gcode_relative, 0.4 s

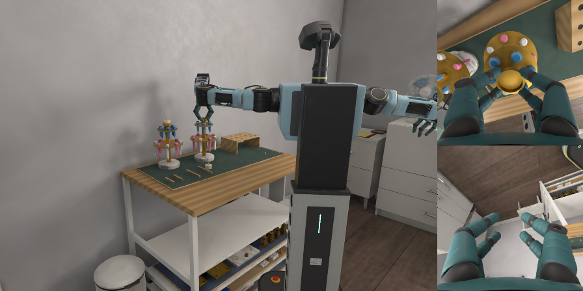R 401 -625 216, 37 18 -91, -45 90 0, 34, tips 18 -25 131, 19 25 131, -19 25 131, -19 -25 131. L 467 546 262, 0 1 -100, 41 -91 -1, 27, tips 19 22 130, 19 -21 130, -19 -20 130, -19 21 130. Base. Camera -1276 296 606, 96 9 -28, 9 -100 0

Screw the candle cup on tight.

T1 G91 G1 X0.0 Y0.3 Z0.2 A0.0 B0.0 C0.0 S33.4
T2 G91 G1 X0.2 Y-0.6 Z-0.1 A-0.4 B-0.1 C-46.6 S12.2
T2 M100 (thumb) -0.2 1.0 0.0
T2 M100 (index) 0.0 -1.8 0.9
T2 M100 (middle) 0.0 -1.7 1.0
T2 M100 (ring) 0.0 1.7 1.0
